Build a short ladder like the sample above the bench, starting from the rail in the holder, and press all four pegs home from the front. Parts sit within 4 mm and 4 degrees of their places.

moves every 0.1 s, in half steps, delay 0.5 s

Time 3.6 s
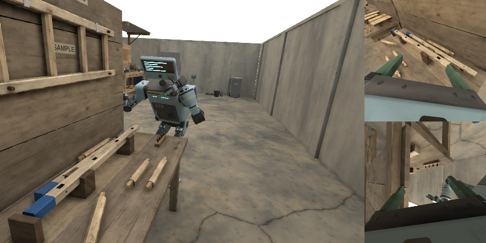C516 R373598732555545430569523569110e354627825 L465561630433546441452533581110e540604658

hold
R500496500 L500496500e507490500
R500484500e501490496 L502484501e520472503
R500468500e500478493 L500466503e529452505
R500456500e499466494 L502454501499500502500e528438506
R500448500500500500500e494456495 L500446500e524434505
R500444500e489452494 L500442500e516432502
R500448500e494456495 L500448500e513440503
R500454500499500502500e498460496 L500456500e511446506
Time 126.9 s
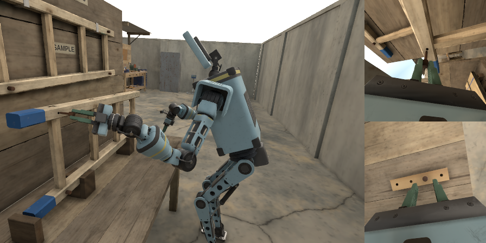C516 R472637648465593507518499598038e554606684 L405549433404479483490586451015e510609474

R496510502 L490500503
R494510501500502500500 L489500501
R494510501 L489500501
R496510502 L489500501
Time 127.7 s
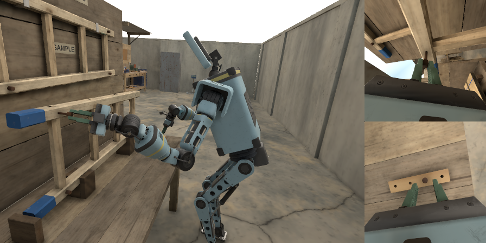C516 R471640649464593508518498598038e554606683 L402550434404479482490587452015e508609475

R496510502 L488500503
R496512502 L488500503500500497500
R496510499 L488500503
R496508499 L486500502498500496500
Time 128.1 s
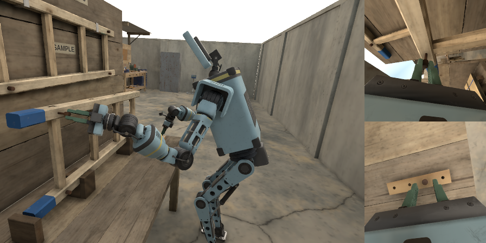C516 R470642649464593508519498598038e554607682 L400550435404479482490587452015e506608476

R497506500 L486500502499500494500
L489500501
L488500503500500497500
L486500502500502497500
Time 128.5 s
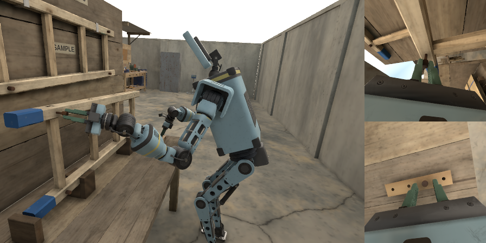C516 R469645649464593508519498598038e555607682 L397550435404480482491587452015e504608476

L483502502
L485502503
L485502503
L482502504
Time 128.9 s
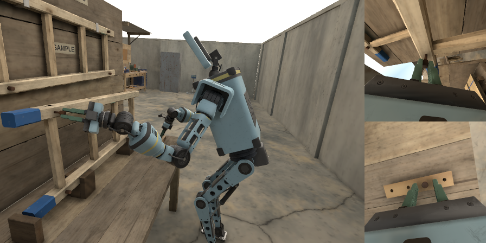C516 R469646649464593508519498598038e554608681 L395549436403482482493587451015e502606476

R497502500 L480502503
L478504503
L476504505
L476504505
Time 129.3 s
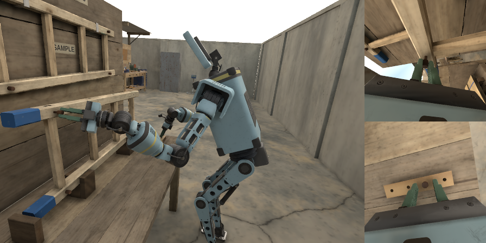C516 R469646649464593508519498598038e554608681 L393549436403483483494587451015e501605475

L479504504
L479504504
L479504504
L479504504
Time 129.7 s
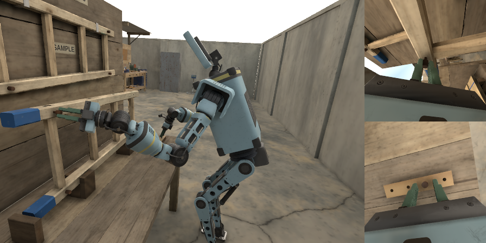C516 R469646649464593508519498598038e554608681 L392549436403483483494587451015e500604475

L479504504
L479504504
L494504501500500500500
L496506502500500503500
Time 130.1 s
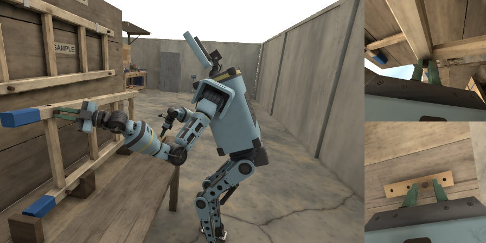C516 R469646649464593508519498598038e554608681 L389549436403483482494587451015e498603476

hold
L490506503501502498500
hold
hold
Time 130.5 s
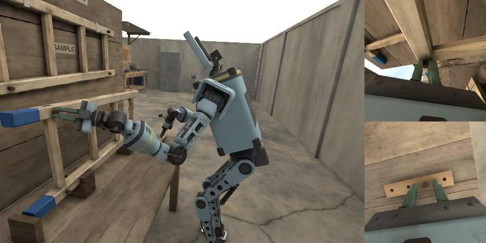C516 R469646649464593508519498598038e554608681 L388549437403483482494587451015e498603476

L499508504502502504500
L506508502501502506500
L504508501
hold
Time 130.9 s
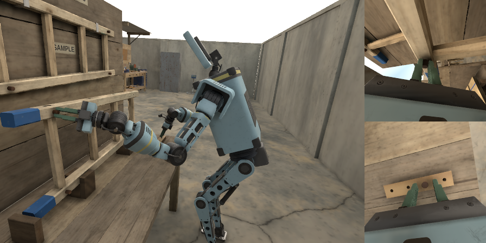C516 R469646649464593508519498598038e554608681 L389549436403482482493587451015e498604476

L499506502501500498500
hold
hold
L507506500
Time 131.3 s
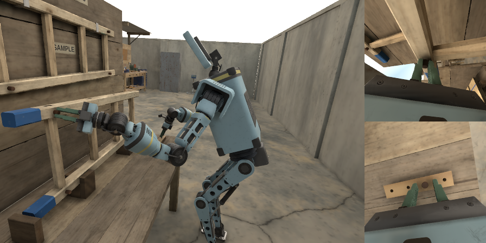C516 R469646649464593508519498598038e554608681 L389550437404479482490587451015e499605476

L516506499501502498500
L513506500
hold
hold
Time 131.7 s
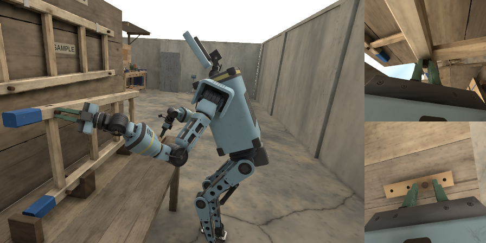C516 R469646649464593508519498598038e554608681 L390550437404479482490587451015e500605476

hold
L500500500500500500500
hold
hold
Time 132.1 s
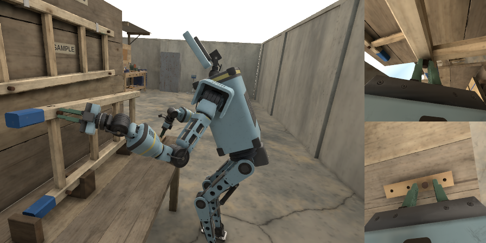C516 R469646649464593508519498598038e554608681 L392550436404479482489587452015e501606476

hold
R500500500500500500462 L499500502500500500524
hold
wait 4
R500498500 L501502498
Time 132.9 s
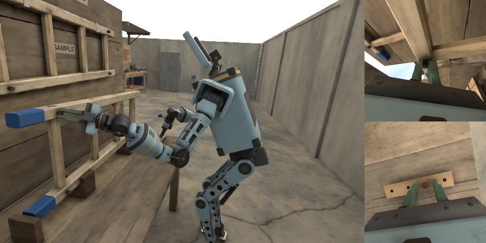C516 R469646649464593508519498598034e554608681 L392550436404479482490587452015e501606476

R500490500 L501504498
R500480500 L501504498500502497500
R500466500 L503502500
R500450500 L506498499
R497438498503498502500 L507500498
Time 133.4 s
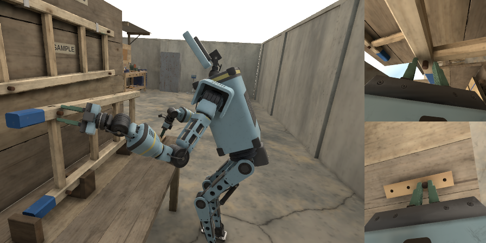C516 R469646649464593508519498598014e554608681 L392550436404479482489587452038e501606476

R490430493506492509500 L508500499
R482424484513486520500 L508500499
R473422477521478529500 L511500499
R466418466528470539500 L514500495
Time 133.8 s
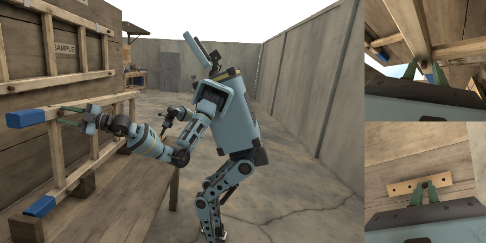C516 R469642649464593508519498598014e553607682 L393551436404480483490587452039e502606475

R459412458532466547500e480478510 L516500495
R458408453535464552500e480476510 L518500493499498502500
R459408451535466552500e480478507 L519500495
R462406448538466552500 L520502493
